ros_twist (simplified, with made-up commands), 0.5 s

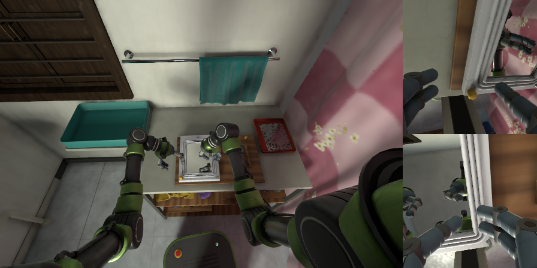R 498 -144 874, -2 -6 -100, -20 -98 7, 19, tips 0 -18 144, 12 17 146, -12 18 146. L 502 41 872, -23 -29 -93, -7 -95 31, 72, tips 0 41 146, 12 -48 146, -12 -48 147. Base. Head -11 54. Camera 106 -14 1662, 57 -12 -81, -20 -98 0

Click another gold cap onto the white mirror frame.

right_twist: {linear: {x: 0.146, y: -0.187, z: -0.017}, angular: {x: 0.01, y: 0.00, z: 0.03}}
right_gripper: {position: 0.022}
right_thumb: {thumb_x: 0.000, thumb_y: 0.000, thumb_z: 0.000}
right_index: {index_x: 0.000, index_y: 0.002, index_z: 0.001}
right_middle: {middle_x: 0.000, middle_y: 0.002, middle_z: 0.002}
left_twist: {linear: {x: -0.077, y: -0.092, z: -0.004}, angular: {x: 0.13, y: 0.08, z: 0.63}}
left_gripper: {position: 0.080}
left_thumb: {thumb_x: 0.000, thumb_y: 0.003, thumb_z: -0.001}
left_index: {index_x: 0.000, index_y: 0.000, index_z: 0.000}
left_middle: {middle_x: 0.000, middle_y: 0.000, middle_z: 0.000}
cmd_vel: {linear: {x: 0.000, y: 0.000}, angular: {z: 0.000}}
head: {pan: 0.00, tilt: 0.00}
